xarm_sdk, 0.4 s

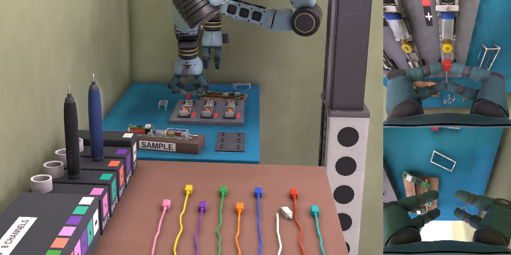R 280 -316 75, 0 0 -100, 0 -100 0, 24, tips 19 -20 109, 19 20 109, -19 19 109, -19 -20 109. L 337 -118 35, -1 -20 -98, 100 -3 0, 8, tips 18 11 108, 19 -13 109, -19 -6 108, -19 6 108. Base. Camera 160 1763 526, 9 -95 -30, -100 -9 0
right.set_servo_cartesian([280.2, -316.2, 75.1, -179.9, -0.1, -0.2])
right.set_gripper_position(180)
right.move_thumb(18.8, -20.0, 109.2)
right.move_index(18.6, 19.9, 109.2)
right.move_middle(-18.6, 19.3, 109.0)
right.move_ring(-18.6, -19.8, 109.0)
left.set_servo_cartesian([337.0, -117.9, 34.7, -179.7, 11.8, 88.5])
left.set_gripper_position(59)
left.move_thumb(18.5, 11.4, 108.3)
left.move_index(18.6, -12.5, 108.7)
left.move_middle(-18.6, -6.3, 107.7)
left.move_ring(-18.6, 5.9, 107.7)
base.move(0.0, 0.0, 0.0)

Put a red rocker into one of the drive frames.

right.set_servo_cartesian([280.2, -316.1, 75.1, -179.9, -0.1, -0.2])
right.set_gripper_position(182)
right.move_thumb(18.8, -20.4, 109.1)
right.move_index(18.6, 20.2, 109.0)
right.move_middle(-18.6, 19.4, 108.9)
right.move_ring(-18.6, -19.2, 109.0)
left.set_servo_cartesian([337.6, -117.3, 29.4, -179.9, 12.1, 88.6])
left.set_gripper_position(0)
left.move_thumb(18.5, 8.1, 106.1)
left.move_index(18.6, -6.9, 105.4)
left.move_middle(-18.6, -3.0, 105.5)
left.move_ring(-18.6, 2.6, 105.4)
base.move(0.1, 0.0, 0.0)
